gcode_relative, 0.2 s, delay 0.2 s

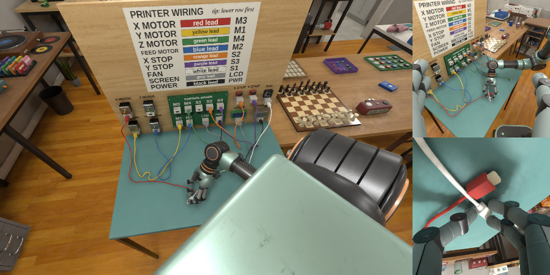R 345 -192 21, 1 57 -82, -96 22 15, 12, tips 0 -14 146, 12 17 146, -12 14 147. L 430 128 554, 0 -96 -29, -100 0 0, 126, tips 0 75 145, 12 -74 147, -12 -74 147. Base. Camera 108 -51 746, 45 -42 -78, -68 -73 0

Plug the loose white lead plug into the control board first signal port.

T1 G91 G1 X0.0 Y0.0 Z0.0 A0.0 B0.0 C0.0 S4.1
T1 M100 (thumb) 0.0 4.4 -3.0
T1 M100 (index) 0.0 -2.0 -1.2
T1 M100 (middle) 0.0 -4.9 -2.2
